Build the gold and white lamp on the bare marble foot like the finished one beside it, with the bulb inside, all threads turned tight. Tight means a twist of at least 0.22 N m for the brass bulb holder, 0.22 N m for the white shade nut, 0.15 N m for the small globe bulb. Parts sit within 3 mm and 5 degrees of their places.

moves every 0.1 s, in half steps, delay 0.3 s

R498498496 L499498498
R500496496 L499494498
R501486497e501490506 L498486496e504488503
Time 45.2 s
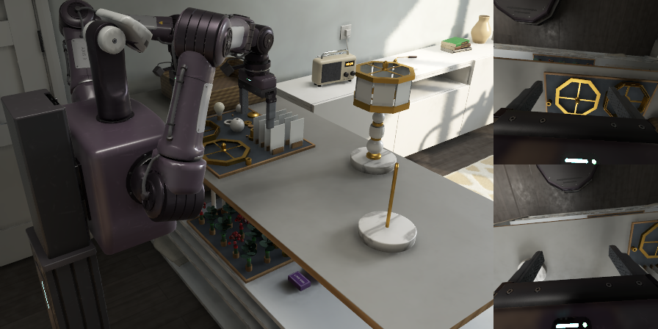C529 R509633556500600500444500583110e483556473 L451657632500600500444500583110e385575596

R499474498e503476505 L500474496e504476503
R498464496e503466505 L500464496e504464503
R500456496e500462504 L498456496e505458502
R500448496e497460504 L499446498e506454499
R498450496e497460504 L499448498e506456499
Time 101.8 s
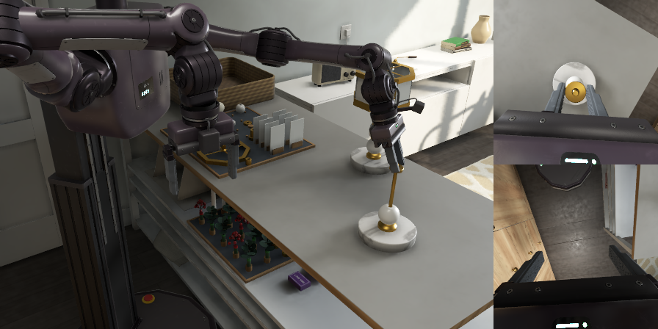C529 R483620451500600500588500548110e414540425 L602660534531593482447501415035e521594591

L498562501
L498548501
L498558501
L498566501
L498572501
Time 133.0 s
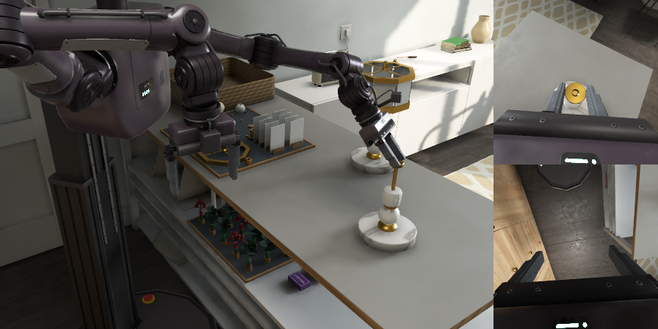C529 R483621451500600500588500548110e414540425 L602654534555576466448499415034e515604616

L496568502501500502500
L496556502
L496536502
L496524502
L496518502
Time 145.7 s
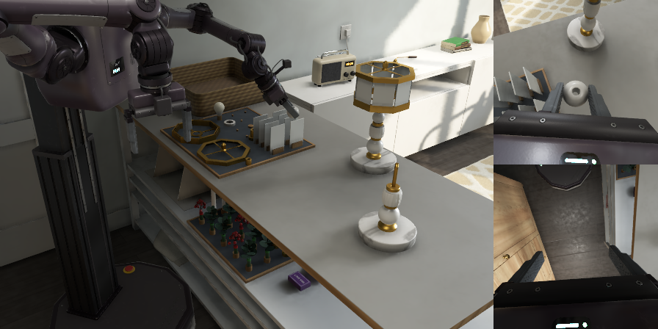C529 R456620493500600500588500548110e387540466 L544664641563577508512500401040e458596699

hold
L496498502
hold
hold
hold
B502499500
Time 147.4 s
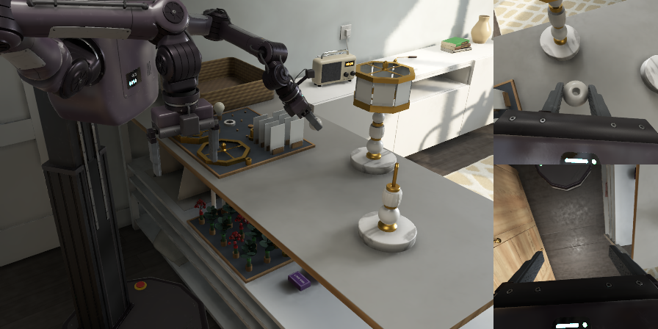C529 R474620466500600500588500548110e405540440 L562664615564577508512500401040e476596673

R496498502 B542466500
B537470499
B531475499
B524481500
B517487500
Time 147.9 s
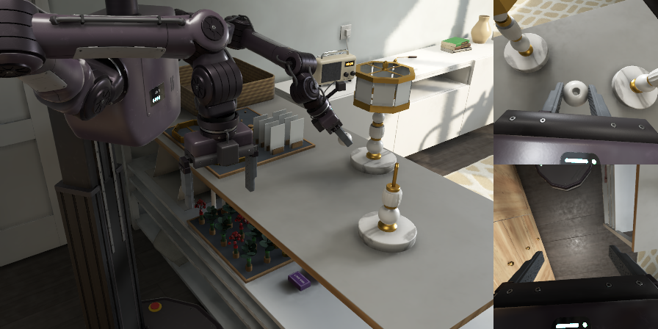C529 R493621438500600500588500548110e424540412 L580664587564577508512501401040e494596645

B508494500
hold
hold
hold
hold
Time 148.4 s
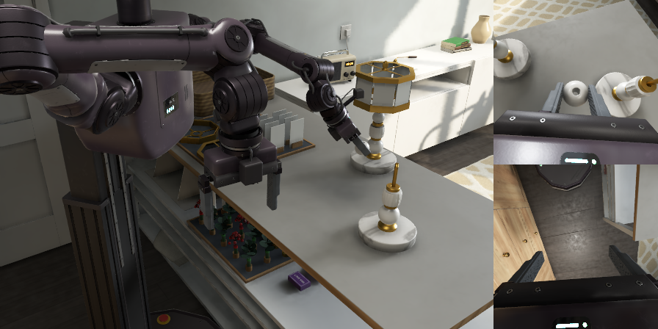C529 R501621425500600501588500548110e432540399 L589664573564577508512501401040e503596633

hold
hold
hold
hold
hold
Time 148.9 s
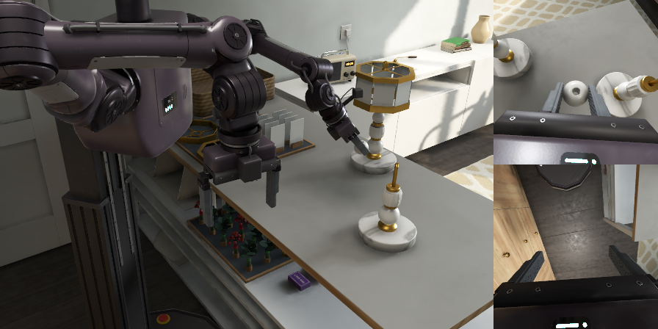C529 R501620426500600500588500548110e432540400 L589664574564577508512500401040e503596633

L499496498
L504486486500502500500
L511470469500506500500
L520448444499512498500
L527428420500520496500
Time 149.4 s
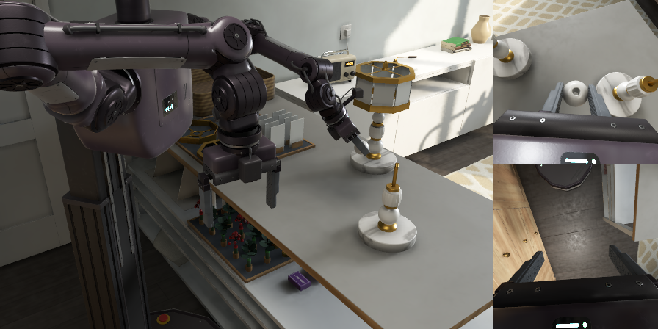C529 R501620426500600500588500548110e432540400 L589664574564577508512500401040e503596633

L530424409500526496500
L531434406499528498500
L529458410501526502500
L526480418501520502500
L519504431500514500500
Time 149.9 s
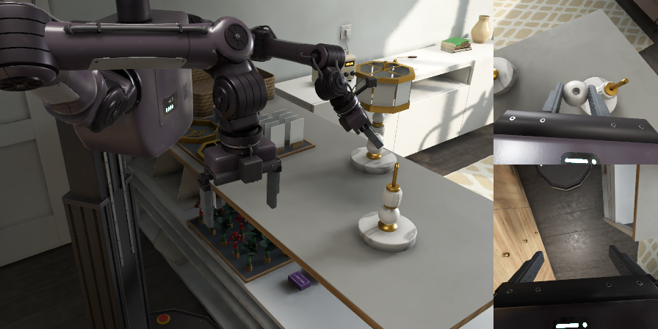C529 R501620426500600500588500548110e432540400 L595650557566575498497500400040e512601625

L514518447500510500500
L508522468498508501500
L501518486
L498512496500502500500
hold
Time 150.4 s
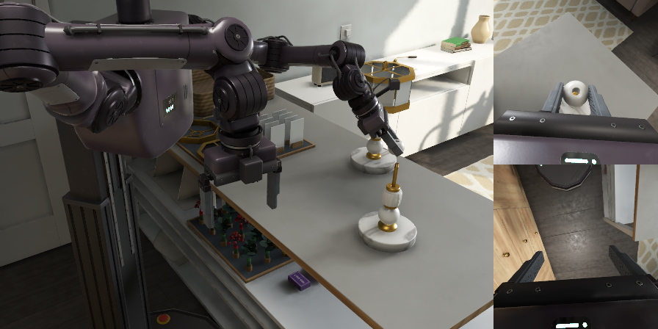C529 R501621426500600500588500548110e432540400 L602647536563576487479500402040e523605611

hold
hold
L496500502
L497504504
L499506503500504500500
L498506501500512500500
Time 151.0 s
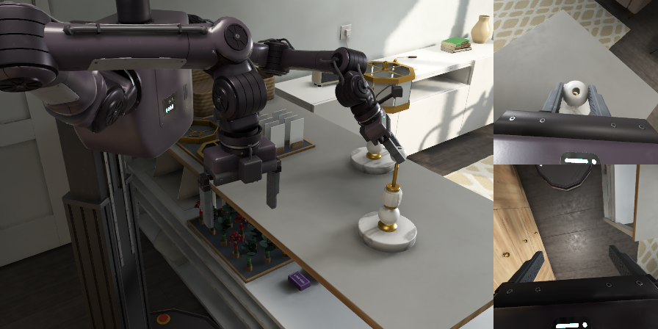C529 R501620426500600500588500548110e432540400 L603650534563577485477500403040e523606610

L497506499499520498500
L497506499499526498500
L497506499500528500500
L497506499500526500500
L497504499500518500500
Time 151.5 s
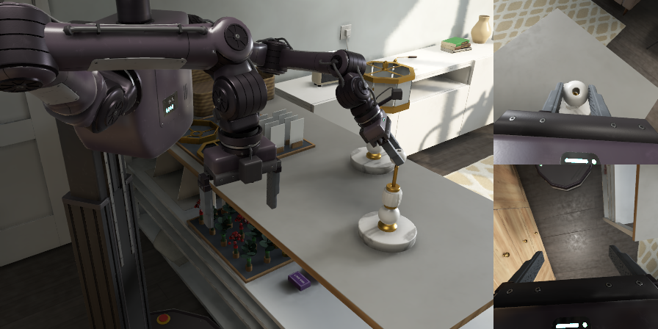C529 R501620426500600500588500548110e432540400 L603652534561577480469500405040e521606613

L497500499500508500500
hold
hold
hold
L496512502
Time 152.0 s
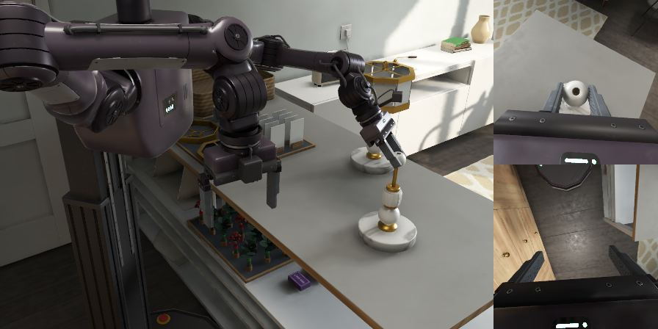C529 R501620426500600500588500548110e432540400 L603653534556577469451500413040e519605616

L496526502
L498544501
L497556499
L498548501
L498532501
L496520500
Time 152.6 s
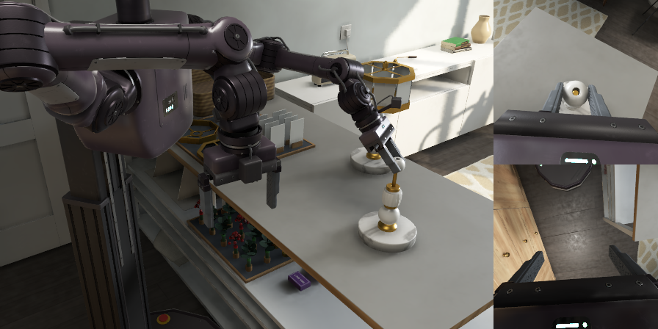C529 R501620426500600500588500548110e432540400 L603659534556577469451500413040e518607616

L496516500
hold
hold
L498498501
hold
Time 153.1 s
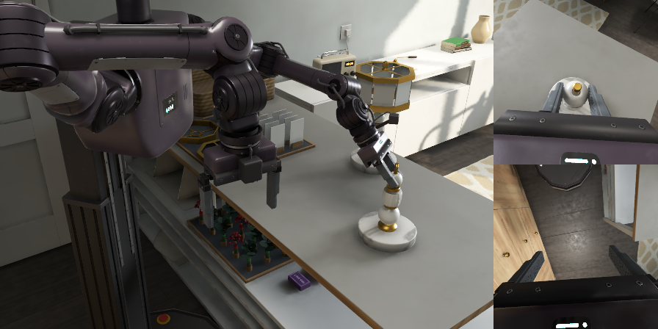C529 R501620426500600500588500548110e432540400 L603669534556577469451500413040e517609616

L498498501500500500515
hold
L497498499
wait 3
L496496502
L489486506
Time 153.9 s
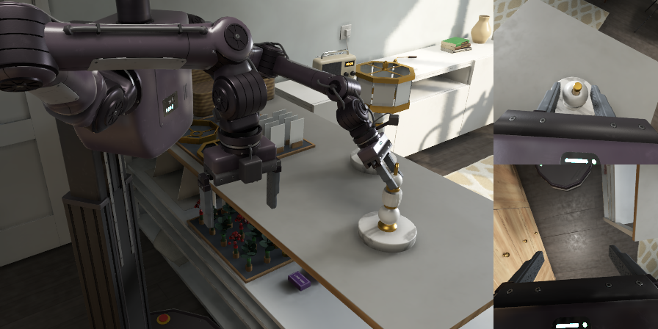C529 R501620426500600500588500548110e432540400 L603669534556577469451500413055e517610616

L479472511
L466454521
L456446528500498500500
L449464541499490503500
L445492554501480506500
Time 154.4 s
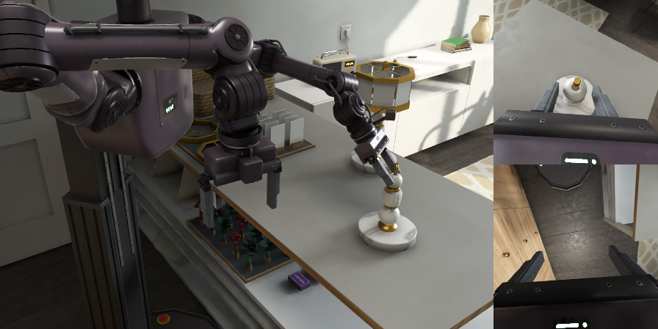C529 R501620426500600500588500548110e432540400 L600665535556577469451500413055e516608618

L436512575501466511500
L426522594500452513500
L417528604499442519500
L414530606496434522493
L411532605493428524500
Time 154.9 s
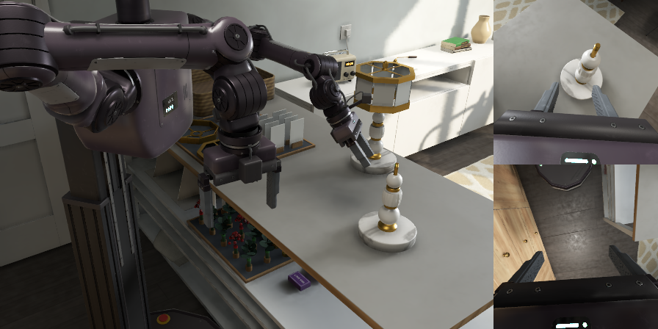C529 R501620426500600500588500548110e432540400 L584661551557580481471498404055e507600629

L411532605490424528487
L410532603488422529500
L407532602487418530482
L405534599486416528500
L405538594485416526497
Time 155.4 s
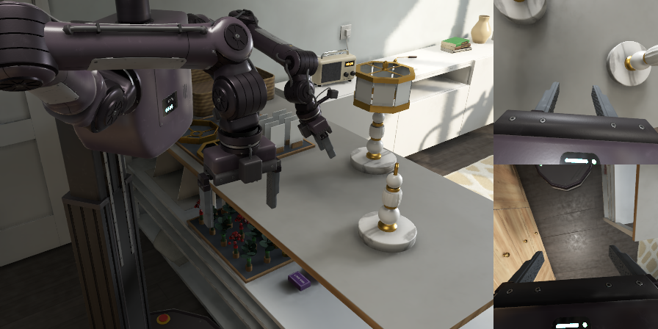C529 R501620426500600500588500548110e432540400 L560669580540591508537492407047e497590637

L407542589485418522500
L410544585485420515500e456440508
L410546582487424509500
L412548581488428507500
L415550582488432504500
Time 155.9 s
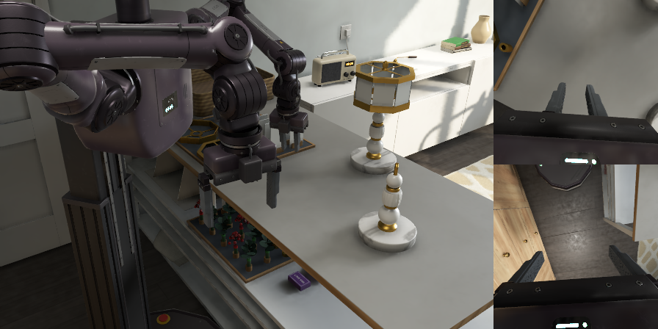C529 R501620426500600500588500548110e432540400 L535680606508599513593498463033e486574641

L422550578490440499500
L429548570492452498500
L441542559494464497500
L460534540495478496500
L477524521496488497500
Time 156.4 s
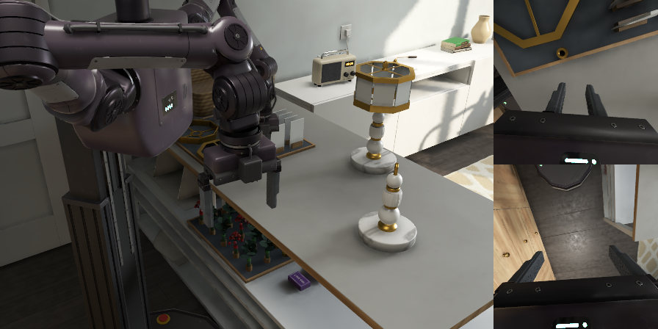C529 R501620426500600500588500548110e432540400 L512694629499600504596500526033e477560641

L488512507
L496502500500498500500
hold
hold
hold
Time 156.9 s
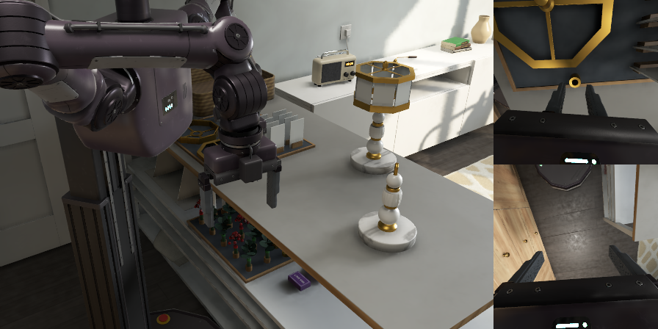C529 R501620426500600500588500548110e432539400 L504701637500600499591500541033e477561641

hold
hold
L499498498
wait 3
L494516501
L491532505
L493534504
L496526502
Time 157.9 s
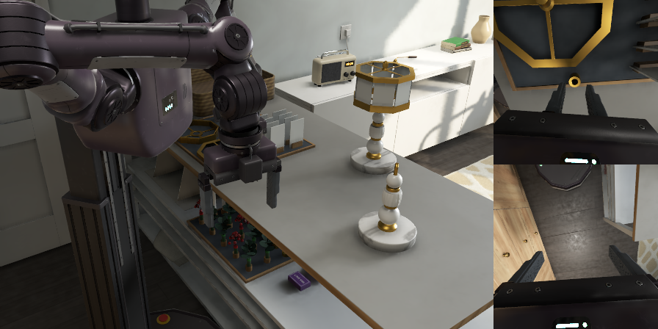C529 R501620426500600500588500548110e432539400 L504701636500600500591500542033e477561641

L497512499
L497502499500500500467
hold
hold
L499498498
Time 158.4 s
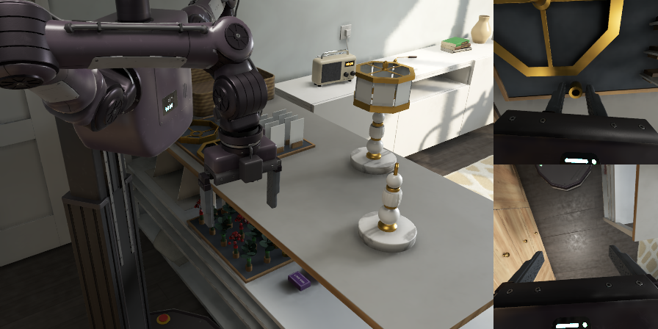C529 R501620426500600500588500548110e432540400 L503709637500600500591500542033e481567642

hold
hold
L499496498
L499482498
L503466496
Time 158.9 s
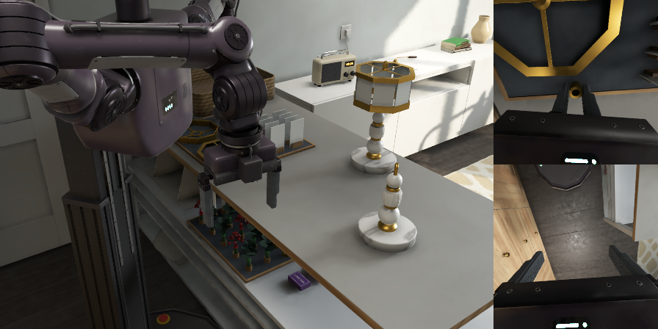C529 R501620426500600500588500548110e432540400 L503709637500600500591500542020e481567642

L524456480
L548454458498502501500e482490501
L572450439494510501500e494504501
L587446426489518501500e505514502
L593448420486526503500
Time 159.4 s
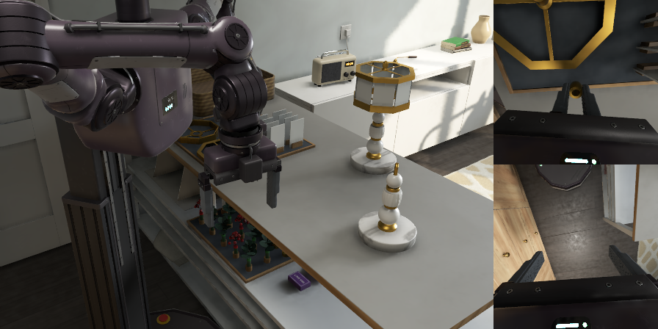C529 R501620426500600500588500548110e432539400 L506703635500600499591500542020e478563641

L597450418482532501500
L596450421481536499500
L596450421481540499500
L600452424484544495500
L601454425487544493500
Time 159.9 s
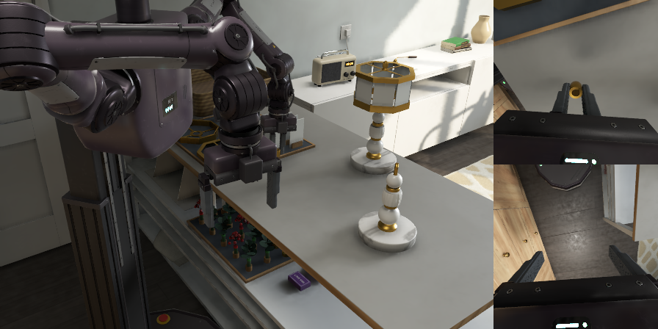C529 R501620426500600500588500548110e432540400 L530689616498599489597505523020e481568642

L597454423493546490500
L586454420496546488500e580568455
L566458424501538490500e576538452
L548464433504532491500e565514456
L540466435504530491500e559494457
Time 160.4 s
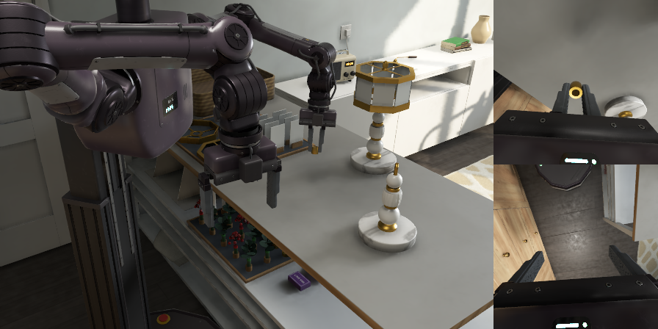C529 R501620426500600500588500548110e432540400 L558676594495597477598501480020e496588637

L539464433507530492500e566470451
L544462431510530490500e569462442
L554458423513532491500e573456424
L560454409516536491500e578442401
L562452408516534491500e573442390
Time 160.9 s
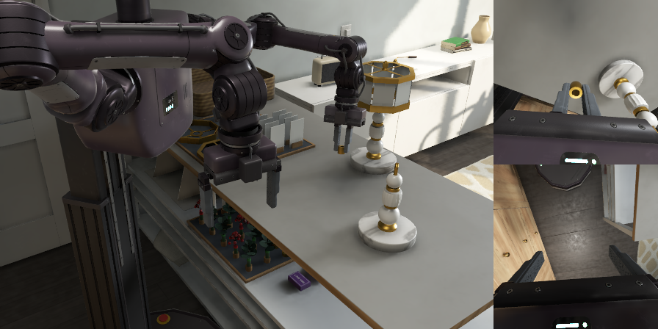C529 R501620426500600500588500548110e432540400 L573666575495598481586495449020e515589625

L556454413512530493500e556442386
L547464423509524495500e543448386
L542470434507518496500e530458391
L535478443505512497500e518466402
L529486453504508498500e512482412
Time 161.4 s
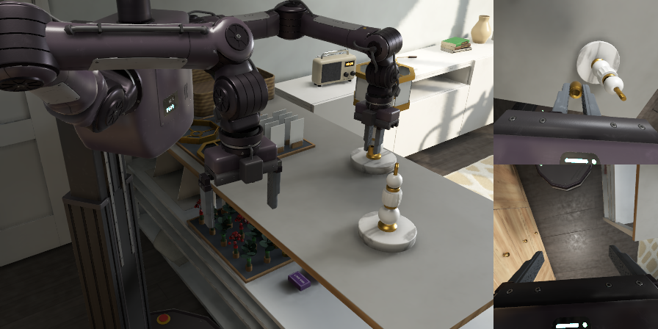C529 R501620426500600500588500548110e432540400 L590655551498600495565498424020e534575599

L520496466e507494433
L513504477e502498453
L506504490499500498500
L499502498
hold
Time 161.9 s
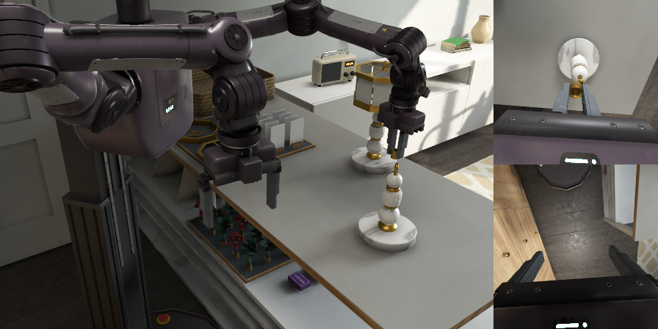C529 R501620426500600500588500548110e432540399 L600650536500600500557500418020e538567576

hold
hold
hold
L496498502
L496498505
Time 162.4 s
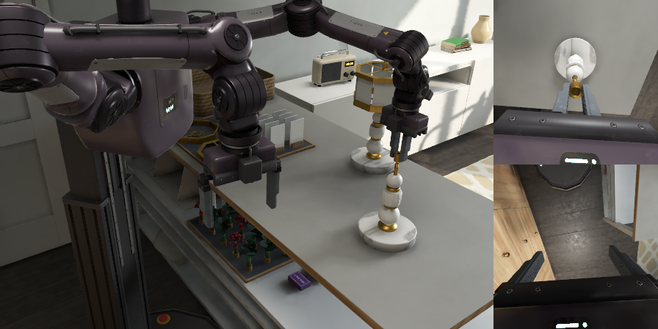C529 R501620426500600500588500548110e432540399 L601651534500600500557500418020e538566573

hold
hold
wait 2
L496502502
L495506503
L495510503500490500500e501504490
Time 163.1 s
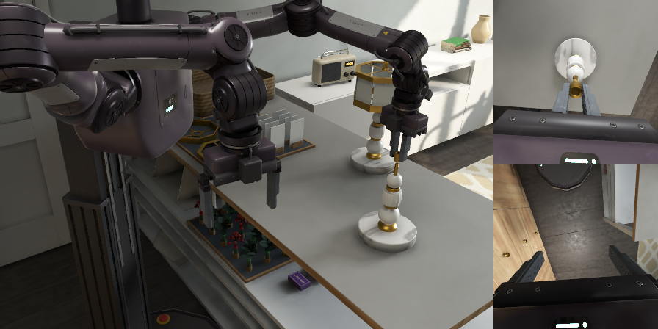C529 R501620426500600500588500548110e432540399 L601651535500600500557500418020e538566574

L496508502500478500500e501502486
L498506501500470500500e502510487
L496508502498466501500
L497510504500474500500
L497510504500486500500
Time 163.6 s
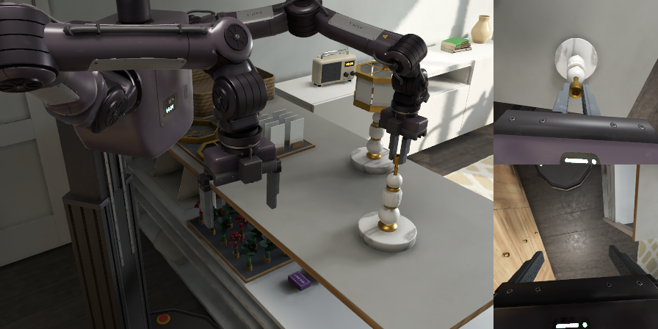C529 R501620426500600500588500548110e432540399 L601653535500600500566500424020e538567573

L496508502
L496508502
L496510502
L496510502
L496510502
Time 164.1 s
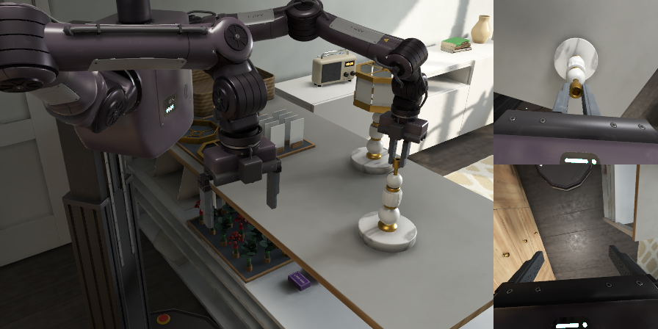C529 R501620426500600500588500548110e432540399 L601656535500600500577500436020e539569574

L496510502
L496510502
L496508502
L496508502
L496510502
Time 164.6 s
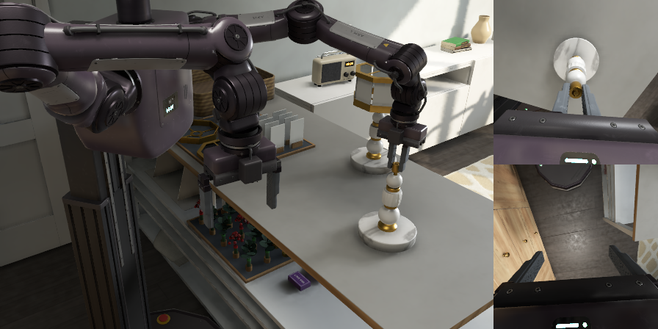C529 R501620426500600500588500548110e432540399 L601659535500600500577500436020e539571573

hold
hold
L496500502500498500514
hold
L496500502500500500500
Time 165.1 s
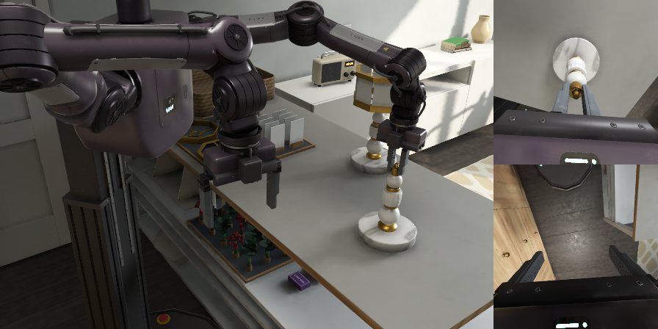C529 R501620426500600500588500548110e432540399 L601661535500600500577500436020e539572573

hold
hold
L496486502
L496468502
L496452505
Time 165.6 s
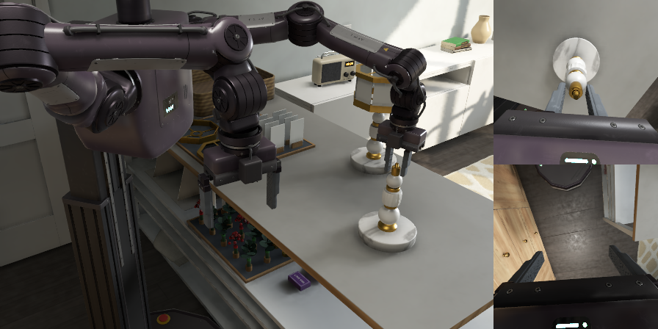C529 R501620426500600500588500548110e432540399 L601661535500600500577500437034e539572573

L495442507e493458495
L487454530500496500500e489456522
L474478562501490497500e489478563
L464500594500474496500e480496602
L458508616501456493500
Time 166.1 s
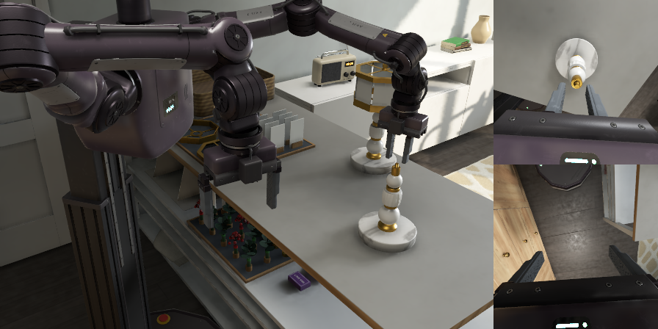C529 R501621426500600500588500548110e432540399 L600651536500600500577500437034e538566574

L454514625501440490500
L453518623500432487500
L455520622498424483500
L456520621497416481504
L458522620493412479500
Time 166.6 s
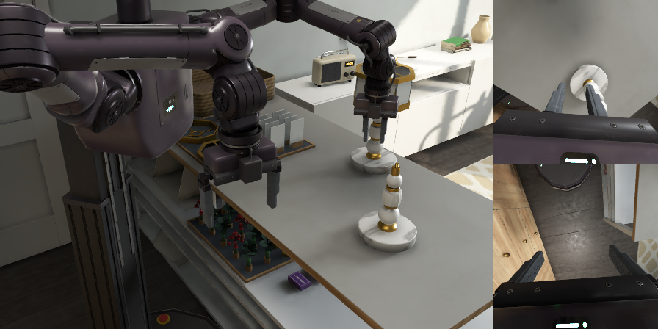C529 R501620426500600500588500548110e432540400 L590652565507600502596494471034e530564603

L459524618490412478507
L459524613487412480500
L459524609483412482509
L458522604481410481500
L456520603479410482503
